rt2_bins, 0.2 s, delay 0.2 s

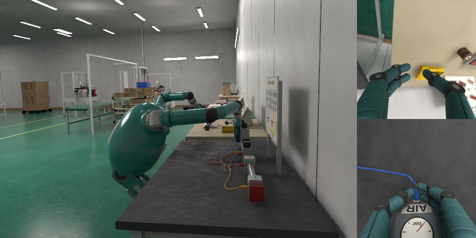R 629 -119 49, 0 0 -100, 26 97 0, 5, tips 0 -12 144, 12 8 146, -12 12 146. L 488 384 143, 52 17 -84, -3 98 18, 24, tips 0 21 146, 12 -20 147, -12 -20 146. Base. Camera 62 -2072 438, 9 99 -12, 100 -9 -3

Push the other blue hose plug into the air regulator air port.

0 126 128 128 128 128 128 255 128 128 128 128 128 128 128 128 128 128 128 128 128 128 128 206 128 128 128 128 128 128 128 128 128 128 128 128
